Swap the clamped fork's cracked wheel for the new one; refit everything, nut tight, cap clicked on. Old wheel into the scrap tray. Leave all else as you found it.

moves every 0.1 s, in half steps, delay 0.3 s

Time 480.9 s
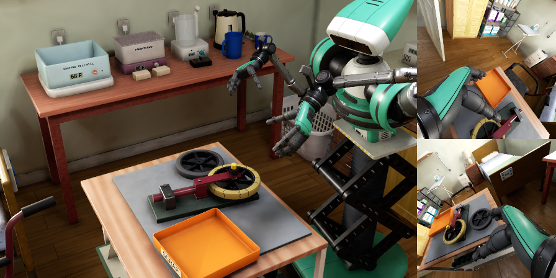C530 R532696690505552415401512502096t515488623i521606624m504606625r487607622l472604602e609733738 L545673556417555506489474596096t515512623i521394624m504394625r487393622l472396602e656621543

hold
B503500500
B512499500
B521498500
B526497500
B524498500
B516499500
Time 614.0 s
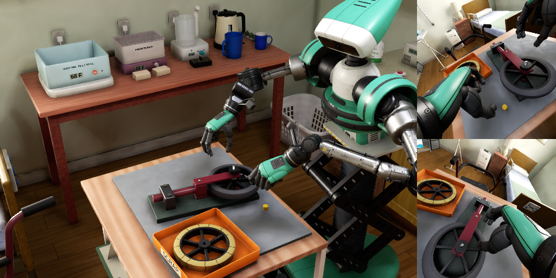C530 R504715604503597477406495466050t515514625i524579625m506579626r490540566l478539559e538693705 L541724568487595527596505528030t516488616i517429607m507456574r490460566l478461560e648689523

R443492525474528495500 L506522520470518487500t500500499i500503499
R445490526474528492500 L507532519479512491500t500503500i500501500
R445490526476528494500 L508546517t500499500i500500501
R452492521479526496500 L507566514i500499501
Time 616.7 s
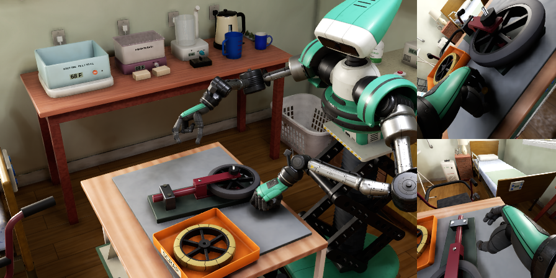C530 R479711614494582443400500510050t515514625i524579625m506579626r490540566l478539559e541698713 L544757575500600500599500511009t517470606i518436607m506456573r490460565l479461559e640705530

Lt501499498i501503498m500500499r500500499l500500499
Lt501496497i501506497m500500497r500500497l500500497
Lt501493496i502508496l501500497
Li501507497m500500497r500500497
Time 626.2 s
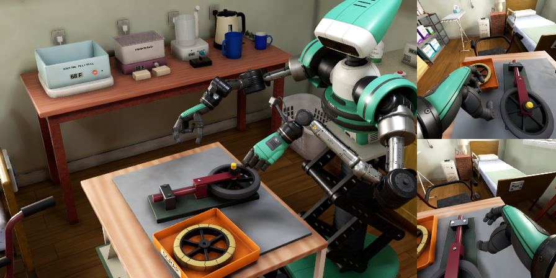C530 R479711614494582443400500510050t515514625i524579625m506579626r490540566l478539559e541698713 L530705569464587535570501571032t516485608i516421609m506457574r490460566l478461560e631703530

hold
hold
hold
hold
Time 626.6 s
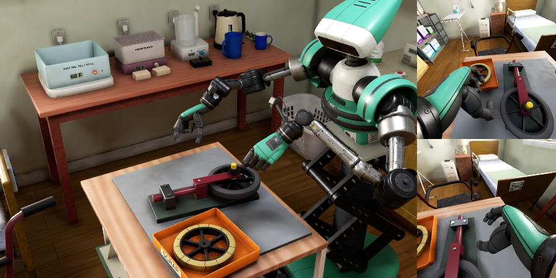C530 R479711614494582443400500510050t515514625i524579625m506579626r490540566l478539559e541698713 L530705569464587535570501571032t516485608i516421609m506457574r490460566l478461560e631703530

done
